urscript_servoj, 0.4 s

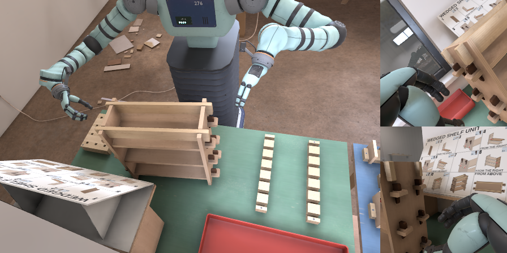R joints 26 55 0 83 131 -72 16, 535 -320 1023, -2 81 -59, 95 19 24, 40, tips 13 13 104, 18 66 105, 3 65 105. L joints 27 69 -5 133 72 -75 69, 473 242 1085, 34 -25 -91, -91 15 -38, 40, tips 13 -13 104, 18 -65 106, 4 -66 105. Torso joints 266. Base. Camera 991 298 1692, -53 -26 -81, -23 96 -15
servoj([0.4620, 0.9624, 0.0013, 1.4547, 2.2945, -1.2592, 0.2797]) # right
rq_move(130) # right
set_thumb([0.013, 0.013, 0.104]) # right
set_index([0.018, 0.066, 0.105]) # right
set_middle([0.003, 0.065, 0.105]) # right
servoj([0.4640, 1.2053, -0.0957, 2.3286, 1.2582, -1.3028, 1.2103]) # left
rq_move(129) # left
set_thumb([0.013, -0.013, 0.104]) # left
set_index([0.018, -0.065, 0.106]) # left
set_middle([0.004, -0.066, 0.105]) # left
set_torso([0.266])
set_base([0.000, 0.000, 0.0000])

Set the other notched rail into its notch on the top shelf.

servoj([0.4635, 0.9617, -0.0001, 1.4531, 2.2931, -1.2590, 0.2797]) # right
servoj([0.2455, 1.1197, -0.0387, 2.3433, 1.0208, -1.1468, 1.0773]) # left
set_middle([0.003, -0.065, 0.106]) # left
set_base([0.000, 0.000, 0.0003])
